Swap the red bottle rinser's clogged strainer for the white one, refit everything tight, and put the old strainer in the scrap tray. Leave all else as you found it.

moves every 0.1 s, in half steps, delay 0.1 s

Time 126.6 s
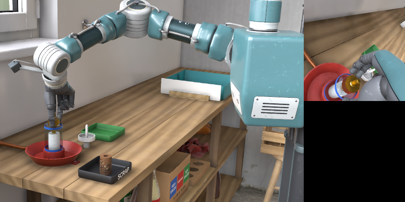C514 R433596558500600500493500600045t514517625i524577626m506577626r490540565l479539559e488522590

R502498499501438502500t501509500i500491500m500490500e519482539
R502498499500436500500t500512500i500487500m500487500
R503498497500452500500t500501499i500499499m500499499
R503498495500474500500t501514496i499494498m500492496r500501499l500500499
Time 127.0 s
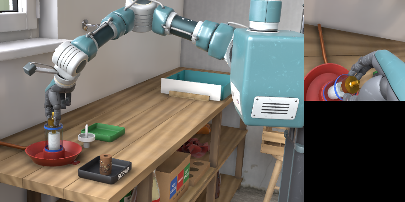C514 R434596559500600501451500587031t515524625i524569626m506571627r490540566l479539559e492519598

R502500493500496500500t503532487i498485494m500484492r500500497l500500497
R501498494500518500500t505544478i497477492m499476489
R501498494498544501500t505541479r500500497e484508467
R501498494498562501500t507543478i497475492m499472488r500500497l501501497
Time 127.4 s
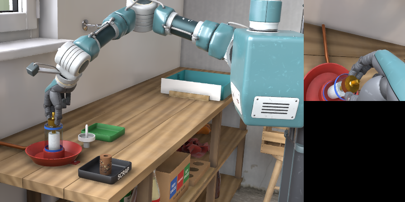C514 R434596558500600501452500588027t513528623i523569625m505573626r490540563l479539557e493519599

R502498496498566501500i497475491m500471487
R503498497497562500500t513542478r500500497
R506498498497560500500t517542478i497478491r500500497l500500498e483520463
R505498496499560498500
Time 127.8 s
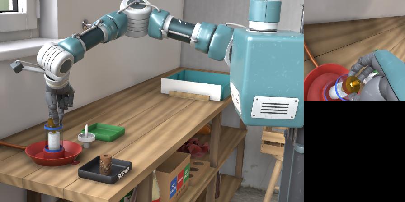C514 R433596558500600500494500600023t505530622i524566625m499569625r491540560l479540554e489522591

R503498495499560498500t519542478i496477491m506475488r499501498l500501498
R503498495497556500500
R502498496498536501500t521539478i493476490
Rt521537480m504478489r500501499l500501499
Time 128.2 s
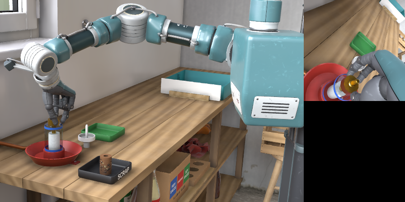C514 R434596558501600501533499595019t505533621i527566624m501568625r490541557l479541552e486526585

Rt522534483i494477491m504479490
R496498498t522532484i494478491m503480490r500501499
Rt516523491i495484495m501486494
Rt503507498i498495499m499496498
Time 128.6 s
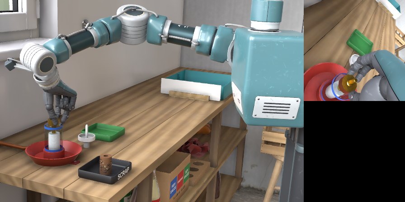C514 R435596557501600501535499594020t508532622i526567625m505568625r490542556l478542551e486527584

Rt498500500i501500500m498500500r500499501
Rt499499500i501501500m499501500
R496500498498502501500t500499500i501501500m499502500
R499500498t502498500i500501500m500502500
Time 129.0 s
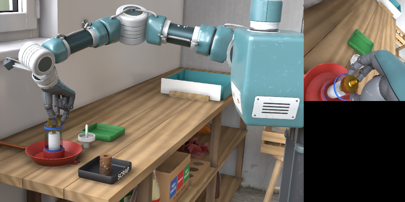C514 R434596557501600501535499594024t504531622i527569625m502570626r490541557l478542551e486527584

Rt504492500i500505500m501505499r500500502l500499501
Rt508485501i499511500m501510499r500498503l500499503
Rt509487502i499512500m503508499r500499505l500499503
Rt506493502i497508500m503503500l501498504
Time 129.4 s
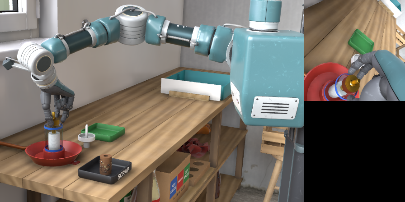C514 R433596557500600500536500593042t510520623i526577625m503578625r490540559l478541553e486527584

R503498497500494500500i498499500m502497500r500500503l501499505
R503498497500474500500t501501501i498496501r500500502
R502498499500454500500m501498500r500500502e509480521
R503498500500444500500i500498500r500500502l500500502
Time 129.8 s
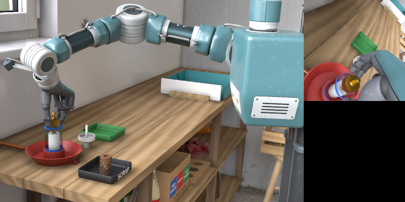C514 R433597557501600500524500597046t514516624i524578625m506577625r490539563l479539558e486526585

R502496499501442502500t501500500
R502498499501444502500r500501502
R502498499500442500500t501503500i500497500m500497500e515478532
R503500497502436499500t500509500i500491500m500492500
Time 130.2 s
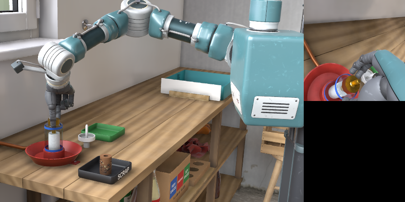C514 R433596558500600500482500598045t515517625i524577625m507577625r490540566l479539560e489522592

R503498497501436502500t500512500i500488500m500489500
R503498497500454500500t500505500i500495500m500500501
R503500497500474500500t500504498i499499499m500500499r500500499l500500499
R502500496500496500500t500504498i499500499r500500498l500500498
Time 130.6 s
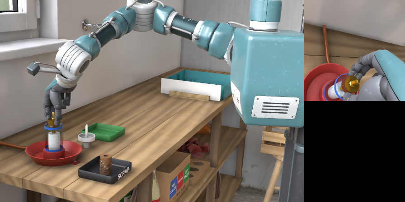C514 R434596558500600500447500585030t515525625i524570626m507570625r490540566l479539560e493518600

R500500497500518500500t500510498i499493499m500493499r500500497
R500498497500544500500t501510498i499491499m500492499l500500498
R502500499498560501500t502511498r500500498e479514458
R503500497500564500500t504512497i499492498m499493498
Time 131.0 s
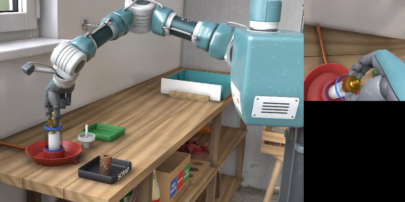C514 R433596558500600500463500593027t513527624i524569625m507569625r490540563l478539557e491519597

R505500496500562500500t506513497i499492498m499492498l501500499
R502500496500560500500t508514497i499492498r500501499
R500500497500558500500t509515497i498490498
R500500497498558501500t511516496m500493497l500501499e489518468
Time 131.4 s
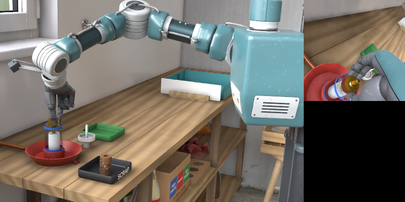C514 R434596558500600500506500600024t509529623i525569625m506567625r490541562l479539556e488523589

R500500497498554501500t513517495i497489497m500493497r500500499
R499500498500534500500
Rt515518495i497487496m500494498l500500499
hold
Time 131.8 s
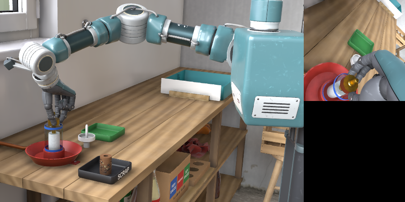C514 R434596557501600501535499594021t508531623i525569625m506565624r490541561l479540556e486526584

Rt517520494i497485496m500493498r499500499
Rt513514496i498490497m500495498r500500499
R497500500498498501500t504504499i499497499m500499499r500501500
R497500500498492501500t500499500i500501500m500501500r500500501
R497500500500488503500t500498500i500502500m500502500
